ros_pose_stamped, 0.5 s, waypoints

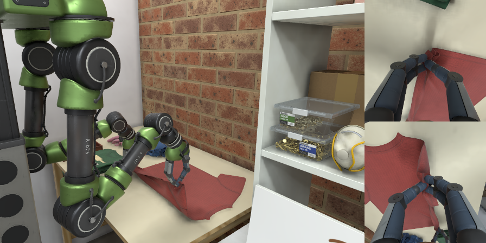R 382 -183 118, -1 0 -100, -99 17 1, 0, tips 0 -5 145, 12 7 146, -12 5 146. L 395 168 51, 0 0 -100, 99 11 0, 0, tips 0 7 145, 12 -4 147, -12 -4 147. Base. Camera -162 -878 587, 61 75 -27, 77 -63 0
right_pose: {position: {x: 0.3820, y: -0.1832, z: 0.1175}, orientation: {x: 0.644, y: -0.765, z: -0.003, w: 0.003}}
right_gripper: {position: 0.0000}
right_thumb: {thumb_x: 0.0000, thumb_y: -0.0053, thumb_z: 0.1450}
right_index: {index_x: 0.0115, index_y: 0.0067, index_z: 0.1464}
right_middle: {middle_x: -0.0115, middle_y: 0.0051, middle_z: 0.1465}
left_pose: {position: {x: 0.3951, y: 0.1684, z: 0.0509}, orientation: {x: 0.665, y: 0.747, z: -0.002, w: 0.002}}
left_gripper: {position: 0.0000}
left_thumb: {thumb_x: 0.0000, thumb_y: 0.0069, thumb_z: 0.1450}
left_index: {index_x: 0.0115, index_y: -0.0043, index_z: 0.1471}
left_middle: {middle_x: -0.0115, middle_y: -0.0036, middle_z: 0.1466}
base: {forward: 0.0000, left: 0.0000, turn_left: 0.000}

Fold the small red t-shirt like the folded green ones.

right_pose: {position: {x: 0.3998, y: -0.1836, z: 0.1219}, orientation: {x: 0.644, y: -0.765, z: -0.002, w: 0.002}}
right_thumb: {thumb_x: 0.0000, thumb_y: 0.0246, thumb_z: 0.1241}
right_index: {index_x: 0.0115, index_y: -0.0182, index_z: 0.1325}
right_middle: {middle_x: -0.0115, middle_y: -0.0198, middle_z: 0.1323}
left_pose: {position: {x: 0.4015, y: 0.1688, z: 0.0515}, orientation: {x: 0.665, y: 0.747, z: -0.002, w: 0.002}}
left_thumb: {thumb_x: 0.0000, thumb_y: -0.0244, thumb_z: 0.1245}
left_index: {index_x: 0.0115, index_y: 0.0214, index_z: 0.1315}
left_middle: {middle_x: -0.0115, middle_y: 0.0205, middle_z: 0.1325}
base: {forward: -0.0001, left: 0.0002, turn_left: 0.000}
